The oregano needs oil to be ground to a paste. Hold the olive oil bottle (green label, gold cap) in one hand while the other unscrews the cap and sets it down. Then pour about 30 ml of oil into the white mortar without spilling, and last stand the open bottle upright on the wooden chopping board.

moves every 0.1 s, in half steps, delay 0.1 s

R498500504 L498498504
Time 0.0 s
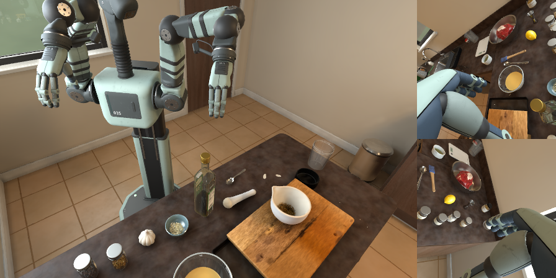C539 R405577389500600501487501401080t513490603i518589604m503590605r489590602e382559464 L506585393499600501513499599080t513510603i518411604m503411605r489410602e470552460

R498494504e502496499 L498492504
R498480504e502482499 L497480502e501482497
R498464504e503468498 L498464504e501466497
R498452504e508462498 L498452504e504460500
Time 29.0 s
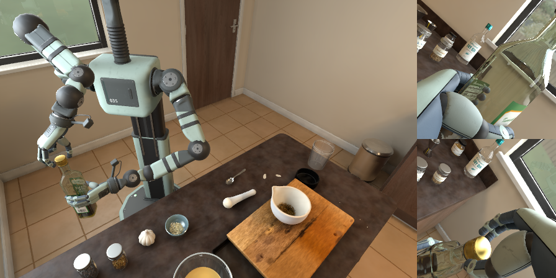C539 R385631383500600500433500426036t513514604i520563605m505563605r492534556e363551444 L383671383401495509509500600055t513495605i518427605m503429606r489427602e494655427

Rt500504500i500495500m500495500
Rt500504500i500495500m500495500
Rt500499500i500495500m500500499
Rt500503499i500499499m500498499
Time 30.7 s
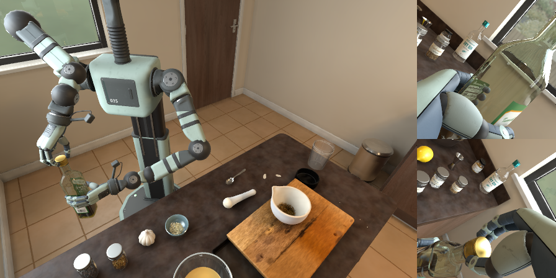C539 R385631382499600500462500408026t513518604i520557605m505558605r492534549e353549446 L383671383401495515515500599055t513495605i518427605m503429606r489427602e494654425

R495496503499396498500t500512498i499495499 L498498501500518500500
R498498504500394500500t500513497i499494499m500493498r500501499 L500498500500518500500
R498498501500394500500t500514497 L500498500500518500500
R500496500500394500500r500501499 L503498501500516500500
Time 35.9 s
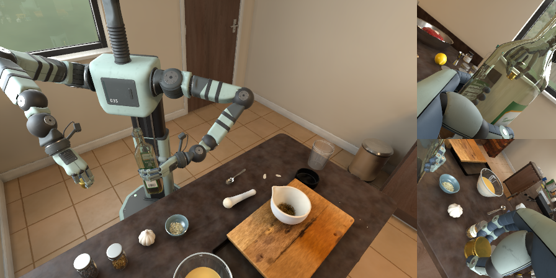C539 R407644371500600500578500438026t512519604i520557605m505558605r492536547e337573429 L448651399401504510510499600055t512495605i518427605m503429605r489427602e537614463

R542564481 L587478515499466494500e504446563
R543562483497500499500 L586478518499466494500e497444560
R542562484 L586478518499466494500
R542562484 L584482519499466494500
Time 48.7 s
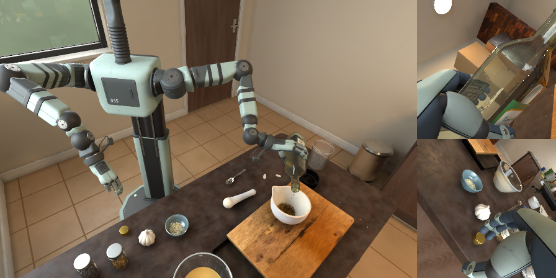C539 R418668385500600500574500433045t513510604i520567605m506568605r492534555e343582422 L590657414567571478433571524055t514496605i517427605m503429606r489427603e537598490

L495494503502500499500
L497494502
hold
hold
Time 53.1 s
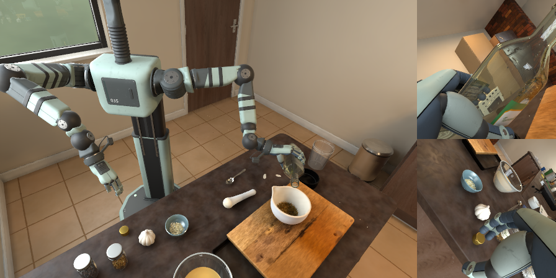C539 R418668385500600500574500433045t513510604i520567605m506568605r492534555e343582422 L590665415562568460428569506055t513496605i517427605m503429606r489427603e538601484

hold
hold
L493482497497502499500
L490466487496504500500
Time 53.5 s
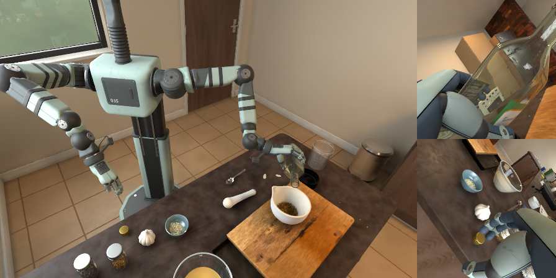C539 R418668385500600500574500433045t513510604i520567605m506568605r492534555e343582422 L590665415562568460428569506055t513496605i517427605m503429606r489427603e538601484

L483446473491506501500
L478426460485510502500
L473418451483512503500
L472416447482512504500
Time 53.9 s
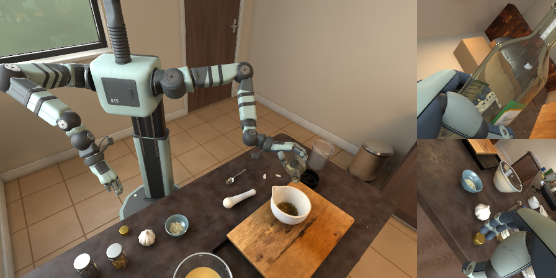C539 R418668385500600500574500433045t513510604i520567605m506568605r492534555e343582422 L587655408559565452427569505055t513496605i517427605m503429606r489427603e537599489

L470418443479512504500
L471420441480512505500e501508497
Re502506496 L469426437478512506500e503516489
L467430434476510507500e507522477
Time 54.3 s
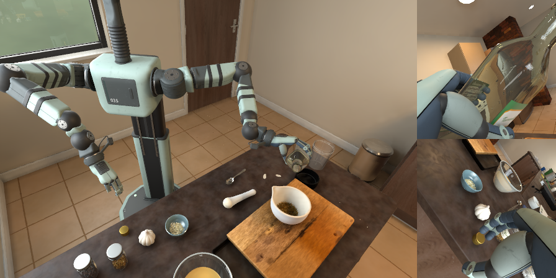C539 R418668385500600500574500433045t513510604i520567605m506568605r492534555e343582422 L581637394551559437425566501055t513496605i517427605m503429606r489427603e537600492

L462438430476510510500
L460442426472508512500
L460458426472506515500
L461470428470504516500
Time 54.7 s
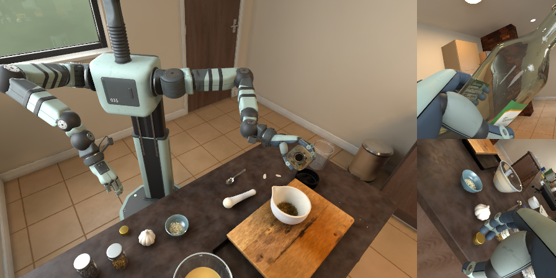C539 R418668385500600500574500433045t513510604i520567605m506568605r492534555e343583422 L574624377542548423420560494055t513496605i517427605m503429606r489427603e538605484

L461486432468502517500
L462500439468498517500
L465514446471496518500
L467524454471496518500
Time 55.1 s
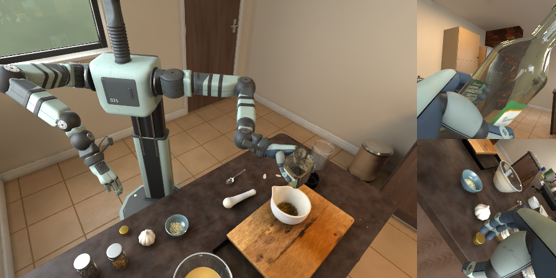C539 R418668385500600500574500433045t513510604i520567605m506568605r492534555e343583422 L566621361536534413413545482055t513496605i517427605m503429606r489427603e538609469

L471536459470494516500
L472546466470492516500
L473554472470490516500
L475562478470488516500
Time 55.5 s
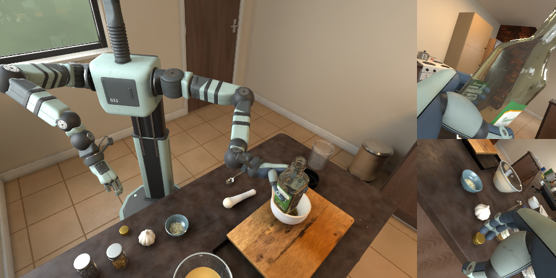C539 R418668385500600500574500433045t513510604i520567605m506568605r492534555e343583422 L560629350536518409409527469055t512496605i517427605m503429606r489427603e535613453

L476574484470488516500e461548432
L479578489472488515500
L485568495480490513500
L491548501488492507500t503471498r500506499
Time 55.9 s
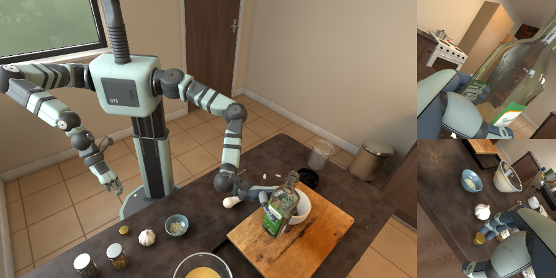C539 R418668385500600500574500433045t513510604i520567605m506568605r492534555e343583422 L556645345543502410410508457055t512496605i517427605m503429606r489427603e527622438

L493532504495496503500
L496522505
L496516505
L496512505
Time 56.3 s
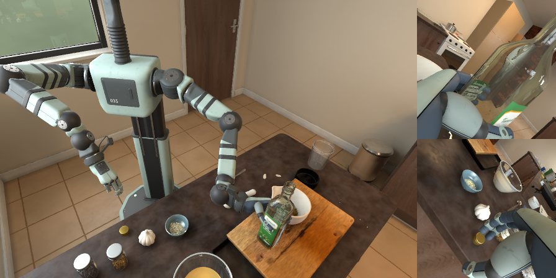C539 R418668385500600500574500433045t513510604i520567605m506568605r492534555e343583422 L555655345546498411411502454055t512495605i517427605m503429606r489427602e523627435

L497508502500500500500
L497504502
L496504505
L497502507
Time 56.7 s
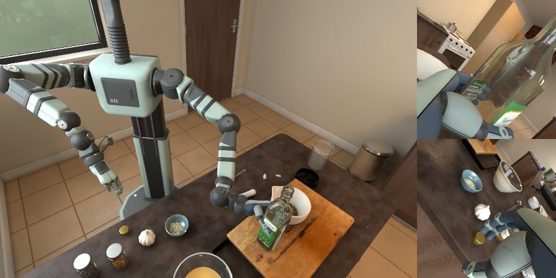C539 R418668385500600500574500433045t513510604i520567605m506568605r492534555e343583422 L555658345546498411411502454055t512495605i517427605m503429606r489427602e522629434

hold
hold
hold
L498500501500500500500t501478499i500519498m500509498r500505500
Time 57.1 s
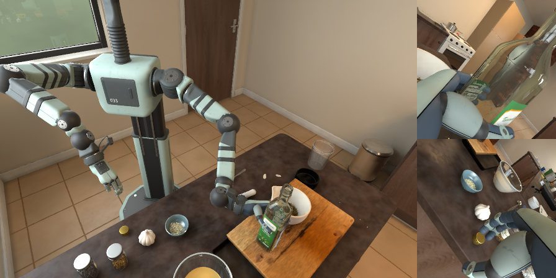C539 R417668385500600500574500433045t513510604i520567605m506568605r492534555e343583422 L555658345546498411411502454055t513495605i518427605m503429606r489427602e522630434

L497500502t500493500i500506500m500503499r500502500
Lt499500500i499500500m500499500r500499500
L497498502t499501500i499500500
Li500500501m500499500r500499500
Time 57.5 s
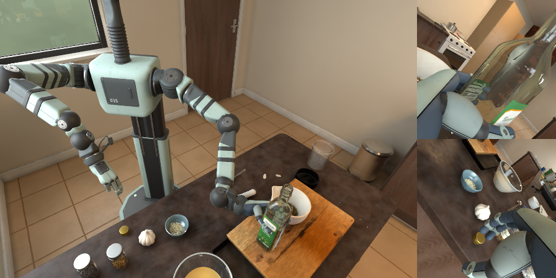C539 R417668385500600500574500433045t513510604i520567605m506568605r492534555e343583422 L555658345546497411411502454058t514497605i518425605m503427606r489426602e521630434

Lt499500500i500500501r500499500
Lt500502500i500499500m500497500r500497500
Lt499507501i500495500m500491500r500492500
Lt499512499i500490499m500487500r500488500
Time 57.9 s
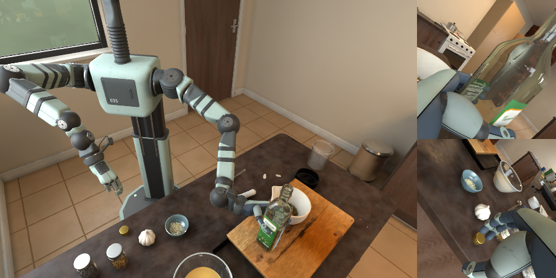C539 R418668385500600500574500433045t513510604i520567605m506568605r492534555e343583422 L555659345546498411411502454062t513499604i518422606m503425606r489424602e521630434

Lt499512497i500491499m500487499
Lt500509496i500492498r500493499
Lt500506497
Lt500501500i500499499m500499500
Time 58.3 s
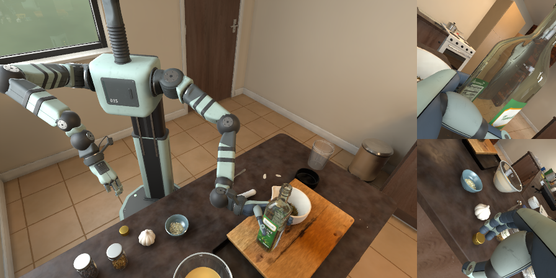C539 R417668385500600500574500433045t513510604i520567605m506568605r492534555e343583422 L555659345546498411411502454080t512512602i518412605m503411605r489412602e521630434

Lt500497501i500501500
Lt501496502
Lt500497501
hold
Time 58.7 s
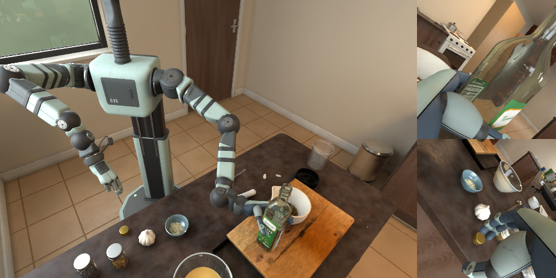C539 R418668385500600500574500433045t513510604i520567605m506568605r492534555e343583422 L555659345546498411411502454080t513512603i518411604m503410605r489410602e521630434

hold
hold
hold
hold
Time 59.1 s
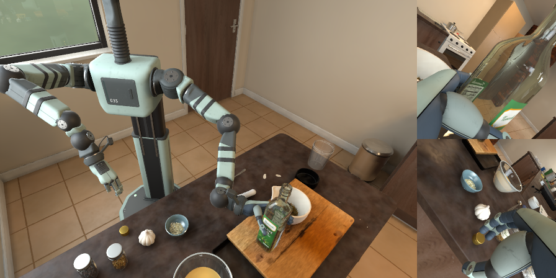C539 R418668385500600500574500433045t513510604i520567605m506568605r492534555e343583422 L555659345546498411411502454080t513511603i518411604m503410605r489410602e521630434

L495496510
L488496519
L479492534
L473488544
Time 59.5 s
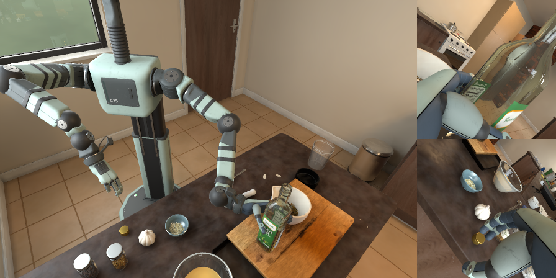C539 R418668385500600500574500433045t513510604i520567605m506568605r492534555e343583422 L554659347546498411411502454080t513511603i518411604m503410605r489410602e522629434

L471488541e496482486
L472488536
L472490531
L471486529
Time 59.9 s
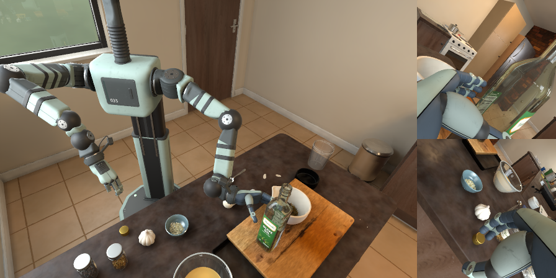C539 R418668385500600500574500433045t513510604i520567605m506568605r492534555e343583422 L549657355546498411411501454080t513511603i518411604m503410605r489410602e522623432

L469480530
L469474533e480430470
L466472537e480432482
L463470539e483438487
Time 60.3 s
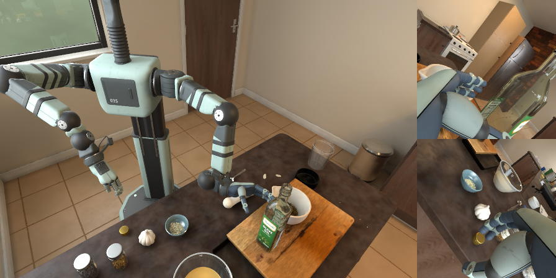C539 R417668385500600500574500433045t513510604i520567605m506568605r492534555e343583422 L543654361546498411411502454080t513511603i518411604m503410605r489410602e517609424

L457466538e485440495
L464470529e496456505
L476480519499500498500e505478509
L488490512e506494506
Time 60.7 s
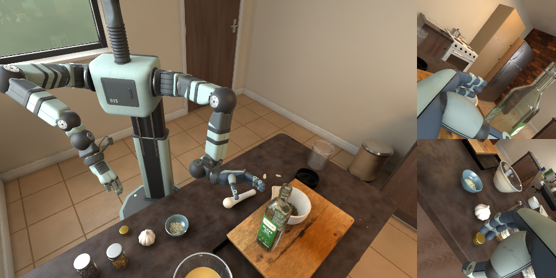C539 R417668385500600500574500433045t513510604i520567605m506568605r492534555e343583422 L535647368546498411411502454080t513511603i518411604m503410605r489410602e514596422

Le506500506
hold
hold
hold
